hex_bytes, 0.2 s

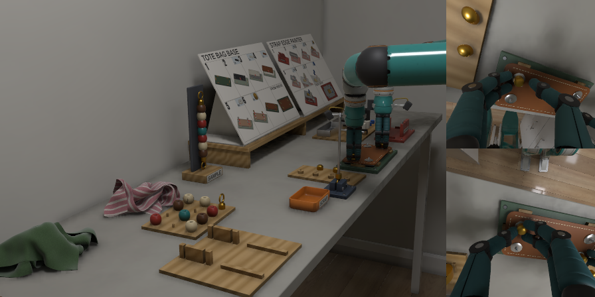R 475 443 1607, -1 100 -6, -26 -6 -96, 6, tips 0 -12 145, 12 12 147, -12 8 145. L 364 441 1505, 3 99 13, 23 -13 97, 27, tips 0 23 145, 12 -22 146, -12 -22 146. Base. Camera 484, -1 27 96, 100 3 0

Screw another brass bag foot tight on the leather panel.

7F37FD8037F67F19B4FFF80082D7D28007CE7DF8007EB7F1800800800800800800C4A800800800800800800800800800800800800
